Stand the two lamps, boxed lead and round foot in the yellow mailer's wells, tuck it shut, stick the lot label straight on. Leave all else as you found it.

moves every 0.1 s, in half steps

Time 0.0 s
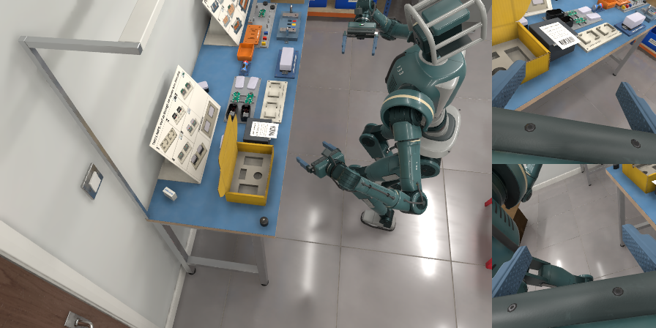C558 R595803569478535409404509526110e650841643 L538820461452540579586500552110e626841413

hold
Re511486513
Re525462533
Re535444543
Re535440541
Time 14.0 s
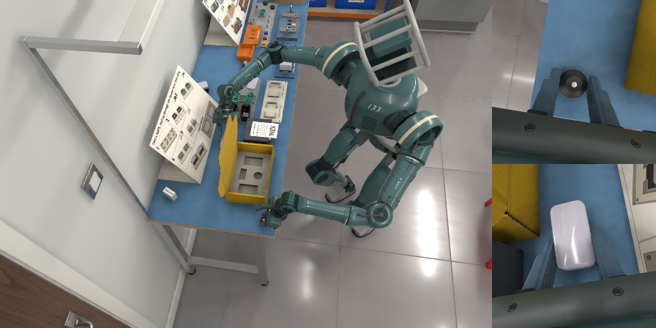C558 R451860505492571430401500511041e511820594 L490865411455589509520500598032e588822393

R502480514500502500500 L500474500
R506456530500504500500 L498446500
R510428550500508500500 L490412494
R516416566500510500500 L478402488
R524416580500516500500 L452412470500498498500
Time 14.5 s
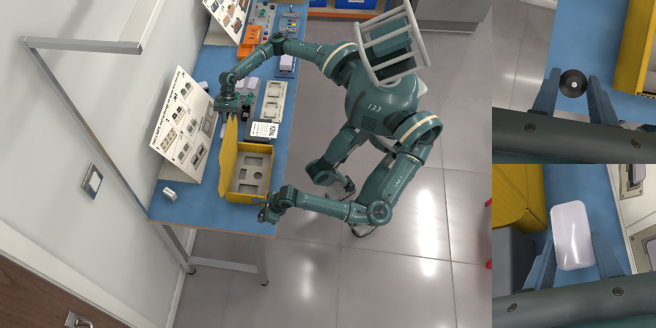C558 R453847515488571430401500516041e515813603 L488850410455589509520500598032e585815393

R536426586500520500500 L432438458500496498500
R558438570500524500500 L434462460
R582448546500528500500 L452476470
R600468506500528498500 L476488482
R604486470498526498500
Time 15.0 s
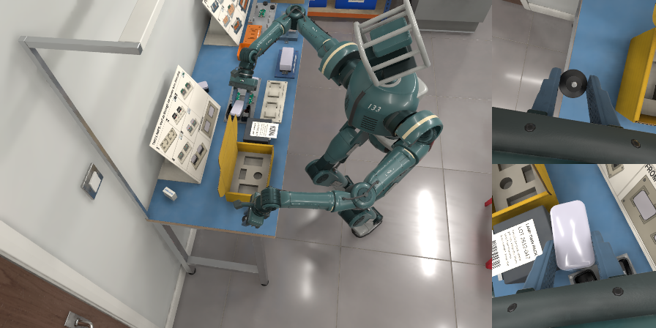C558 R470832529472571435408499538041e535794621 L474840402456589509518499598032e572804404

R586498440498526498500
R562498424500530500500
R536500412500538498500
R510500402498546500500e384602409
R492498394498550500500e369586369
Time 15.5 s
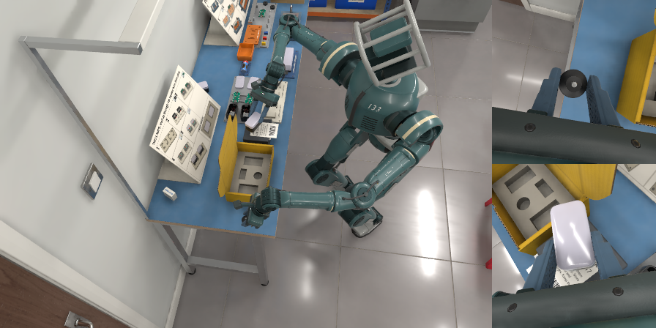C558 R484833509455572447424500565041e522805612 L474840401456589508518500598032e572804403

R485496388500550502500e373554337
R485498388500552502500e395542317
R485500386500552502500e423534304
R487502386500554502500e449512302
R489502384500554500500e469472310
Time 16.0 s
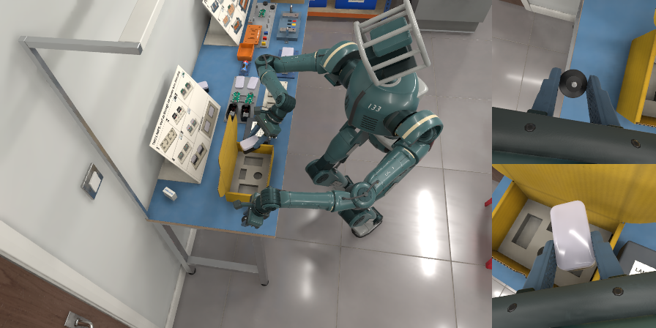C558 R481833480435571473461500592041e498815564 L474840401456589508518500598032e572804403

R489502384500552500500e487434326
R489502386502552502500e509416332
R489508392500552502500e529420342
R490522402500546500500e547440358 Le500500500
R490540422498536500500e551468384
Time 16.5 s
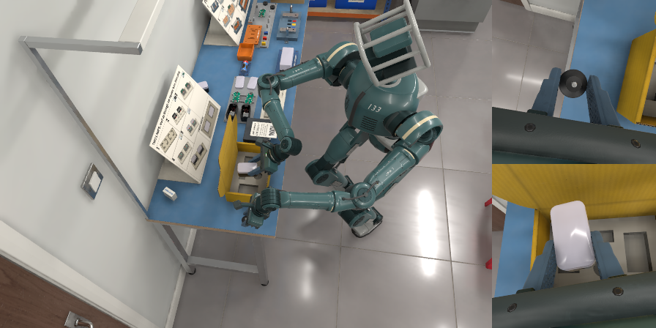C558 R478834451429570506507499600041e502798521 L474840401456589508518500598032e572804403

R492562454498522500500e534506432
R494578482e516532474
R494574498
R498554502
R500528502
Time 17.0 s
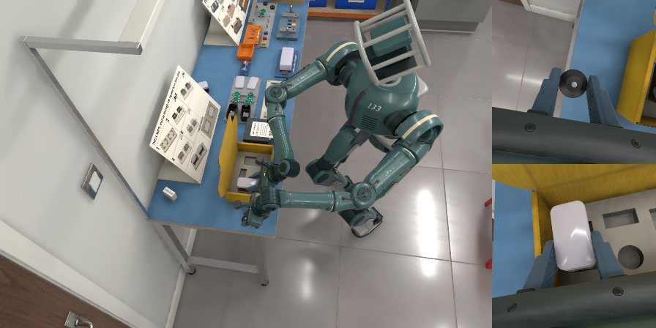C558 R477850445430570512517500599041e508802511 L474840401456589508518500598032e572804403

R500510502
hold
hold
R500502500
R498506502500502500500
R498510502
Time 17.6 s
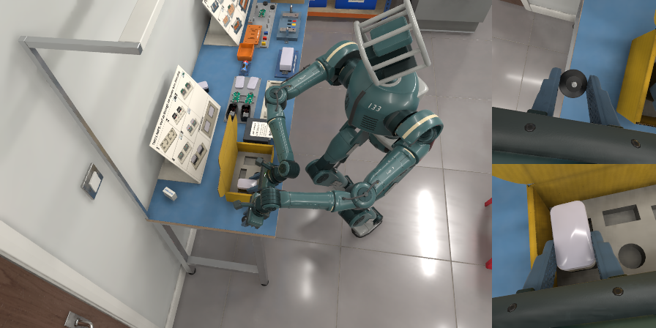C558 R477852445430570513518500598041e508803512 L474840401456589508518500598032e572804403

R498510504500502500500
R498510504500502500500
R498510504
R500512502
R500512500
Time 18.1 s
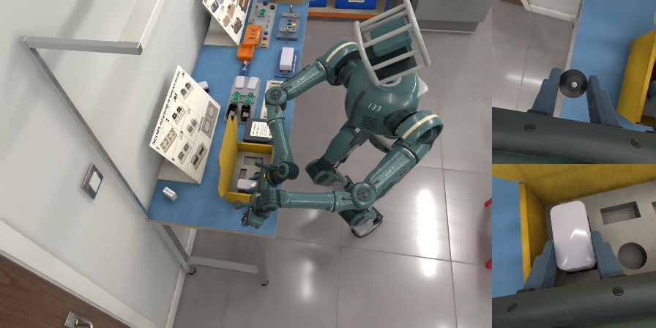C558 R476855446430570514519500598041e508805512 L474840401456589508518500598032e572804403

R500512500
R500510500
R500510500
R500512500
R502512500
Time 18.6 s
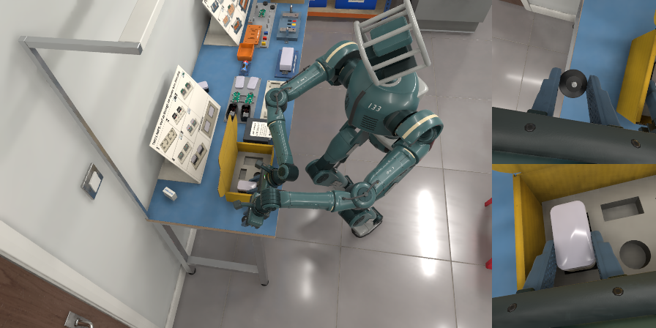C558 R476858446430570514519500598041e508807512 L474840401456589508518500598032e572804403

R502512500
R500510500
R500500500
hold
hold
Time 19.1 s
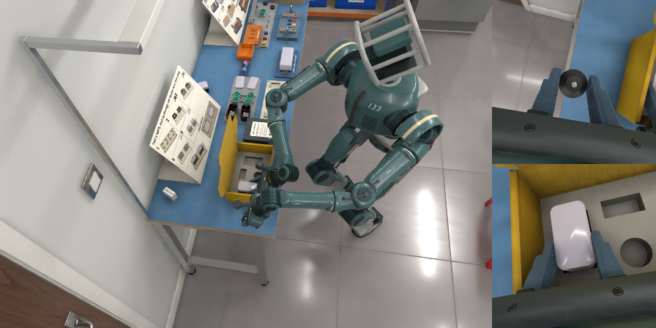C558 R476859446430570514519500598041e508807511 L474840401456589508518500598032e572804403

hold
hold
hold
R500500500500500500510
hold
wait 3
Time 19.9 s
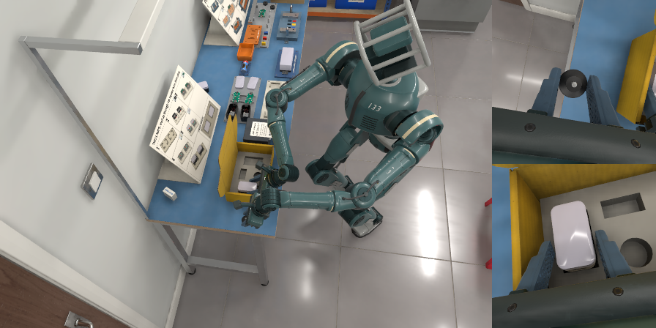C558 R476859446430570514519500598051e508807511 L474840401456589508518500598032e572804403

R500484500
R500460500
R504428502 L502500512
R514404504500500500511 L506500532
R518408532500498498500 L510502554
